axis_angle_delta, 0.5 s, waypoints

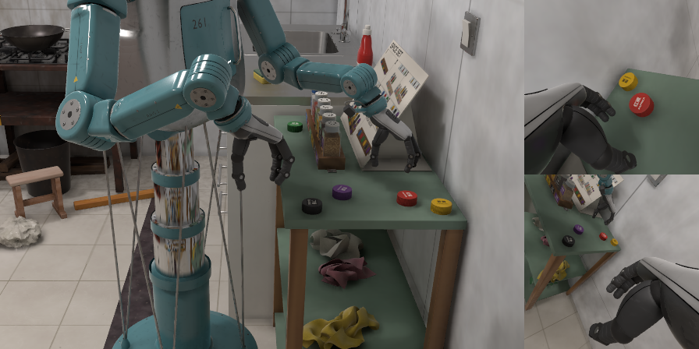R 422 -309 213, 0 0 -100, 50 86 0, 54, tips 15 12 124, 21 81 126, 4 81 125. L 512 201 72, -1 -1 -100, -99 -16 2, 64, tips 15 -7 125, 21 -86 125, 4 -86 125. Base. Camera 912 -1187 680, -44 80 -41, 87 49 1

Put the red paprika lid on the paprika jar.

right position: 0.0 0.0 0.0; rotation: 0.99 -0.08 0.14 0.1; gripper: 5.4; thumb: 0.0 0.1 0.0; index: 0.0 0.0 0.0; middle: 0.0 0.0 0.0
left position: 5.5 -4.3 -1.9; rotation: 0.04 -0.05 1.00 20.3; gripper: 6.4; thumb: 0.1 0.0 0.0; index: 0.0 0.0 0.0; middle: 0.0 0.0 0.0
base: 0.0 0.0 0.0
